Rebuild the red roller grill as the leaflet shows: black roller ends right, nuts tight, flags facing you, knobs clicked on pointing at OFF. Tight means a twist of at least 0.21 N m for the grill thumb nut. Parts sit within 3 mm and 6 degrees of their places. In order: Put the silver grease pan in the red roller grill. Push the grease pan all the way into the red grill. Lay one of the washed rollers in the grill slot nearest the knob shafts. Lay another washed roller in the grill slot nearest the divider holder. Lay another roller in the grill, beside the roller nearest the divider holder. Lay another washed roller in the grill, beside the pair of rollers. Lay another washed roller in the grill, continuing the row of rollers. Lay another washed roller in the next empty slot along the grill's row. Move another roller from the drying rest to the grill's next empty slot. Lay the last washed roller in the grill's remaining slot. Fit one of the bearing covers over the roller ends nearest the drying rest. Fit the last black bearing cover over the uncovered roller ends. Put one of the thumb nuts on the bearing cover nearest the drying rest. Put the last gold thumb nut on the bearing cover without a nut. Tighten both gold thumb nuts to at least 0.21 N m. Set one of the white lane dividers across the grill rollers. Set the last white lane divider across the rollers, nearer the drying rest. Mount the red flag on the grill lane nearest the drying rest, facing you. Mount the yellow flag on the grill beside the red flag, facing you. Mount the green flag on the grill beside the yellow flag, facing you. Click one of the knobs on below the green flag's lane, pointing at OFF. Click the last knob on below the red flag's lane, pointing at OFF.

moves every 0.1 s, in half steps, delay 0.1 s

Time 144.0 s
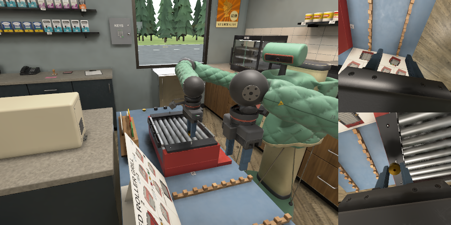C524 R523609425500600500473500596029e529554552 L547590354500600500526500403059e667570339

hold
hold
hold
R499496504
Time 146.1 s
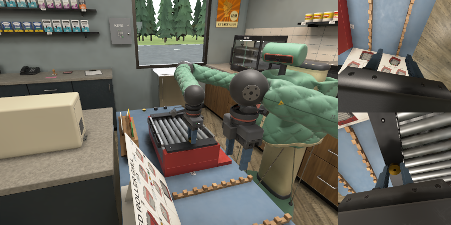C524 R524618426500600500473500596029e527559554 L547590354500600500526500403059e667570339

hold
R500500503499502502517
hold
R500498503500500500500
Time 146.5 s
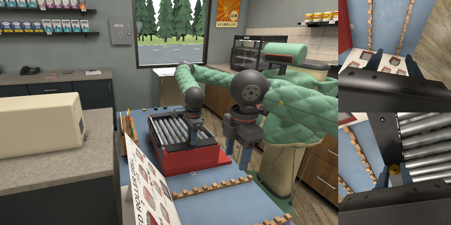C524 R524620426500600500473500596037e526560554 L547590354500600500526500403059e667570339

hold
R503496503
hold
hold
hold
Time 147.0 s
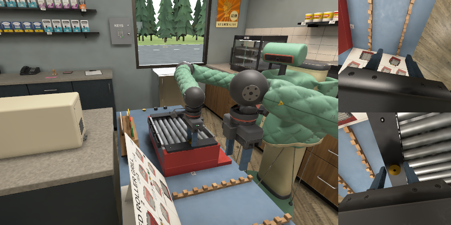C524 R524620426500600500473500596046e526560554 L547590354500600500526500403059e667570339

R502476501 L498500514500492500485
R499456507 L493504526500482500500
R489450530e502482513 L490508542499470502500
R478456558 L485512556499460502500
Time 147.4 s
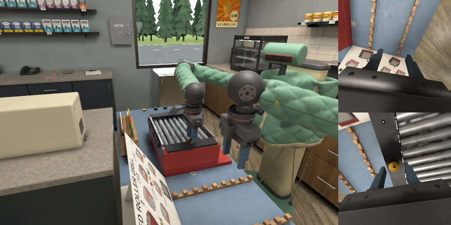C524 R524616427500600500473500596046e527558554 L546591357500600500532500405059e666570339

R465466589 L479518572500448500500e464490508
R455478609 L476524585501438498500e458484511
R450488618 L471528597500428500500e454470516
R453494615 L470530604502420501500e449468519
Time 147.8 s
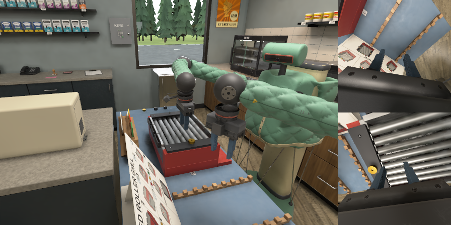C524 R515609447500600500473500596046e525554572 L540596374500600500571499429044e660568341

R454498611 L469530608502416501500e439474521
R456500608 L469532606502416501500e432482523
R454502611 L469534608502414501500e427482526
R451504620 L466534611500412500500e423480531
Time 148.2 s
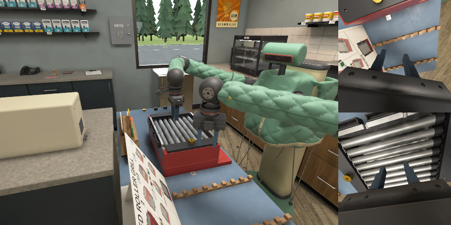C524 R505609472500600500473500596046e524556594 L533604397500600500599500486044e650561345

R451506620 L470528601500422500500e424484532
R449506623 L475524590502432501500e433484532
R450506618 L481520571502444501500
R451506620 L486516559502454501500
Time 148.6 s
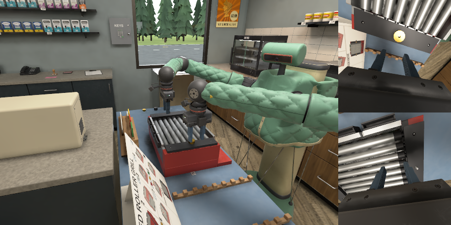C524 R495611495500600500473500596046e526559618 L527610416500600500594500535044e636556351

R451508620e520524581 L490510542500468500500
R450510618e522524578 L493506529500480500500
R450512621e523526574 L497502516500488500500
R451514620e525528569
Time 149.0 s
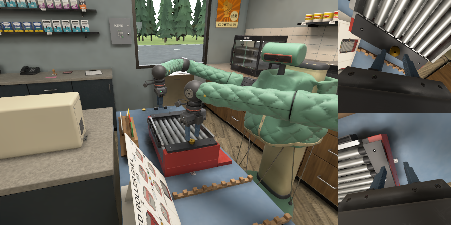C524 R482613524500600500473500596046e531564638 L525614426500600500580500559044e630554355

R451514617e526528565 L502496501
R450516618e525528559
R450518618e525528554
R450522618e525530551
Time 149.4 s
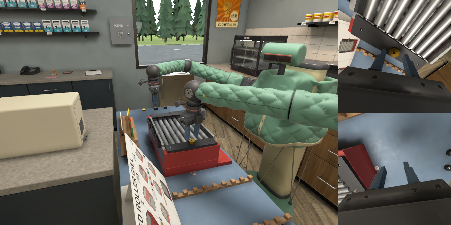C524 R471617550500600499473501596046e539569655 L524614427500600500580500560044e629553355

R453526615e521528542
R453528615e519524536
R451532614
R452538612
